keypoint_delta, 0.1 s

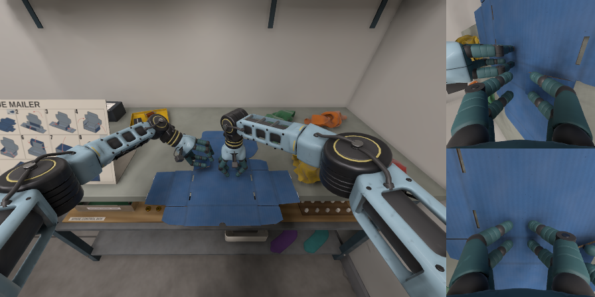R 36 490 441, 0 100 0, -100 0 -2, 22, tips 19 -19 130, 19 19 131, -19 19 131, -19 -21 131. L -61 458 475, 74 67 1, -67 74 -1, 25, tips 19 22 131, 19 -20 131, -19 -20 132, -19 20 131. Base. Camera 1328, 0 65 76, 100 0 0

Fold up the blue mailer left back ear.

R500506501505501499496501499t500500500i500500501m500502500r500502501 L454473497502496500496502500t500500499i500500500m500499499r500500500 B500500500
